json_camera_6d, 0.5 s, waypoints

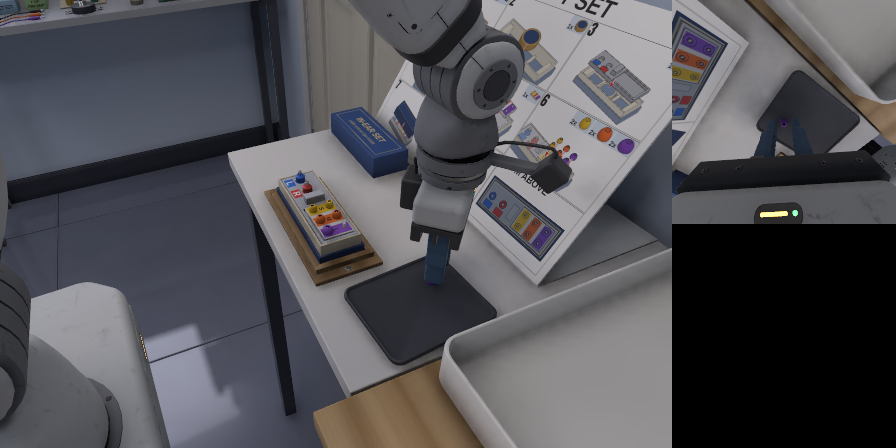R 114 44 544, 2 77 64, -36 60 -71, 21. Camera 417, -2 -77 -64
{"arm": {"position": [0.114, 0.044, 0.544], "rotation": [0.932, 0.213, -0.294, -0.362, 0.601, -0.713], "gripper": 0.021}}

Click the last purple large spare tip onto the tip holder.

{"arm": {"position": [0.114, 0.058, 0.555], "rotation": [0.932, 0.213, -0.294, -0.363, 0.600, -0.713], "gripper": 0.021}}
